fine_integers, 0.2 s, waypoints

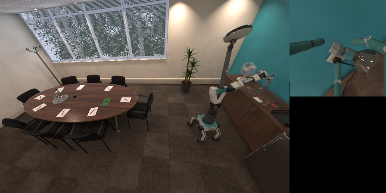R 221 -1105 279, -7 -96 -27, 2 26 -96, 64, tips 0 -38 200, 33 19 200, -33 19 199. Base. Camera -984 1203 1298, 77 -5 -63, -13 -99 -9
22142,-110480,27910,-917,-24626,18758,6385,0,-3824,19967,3292,1944,19980,-3332,1927,19925,0,0,0

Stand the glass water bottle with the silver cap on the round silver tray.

22119,-110833,27923,-919,-24595,18815,6274,0,-3577,19965,3056,1808,19983,-3134,1834,19922,-3,-27,0
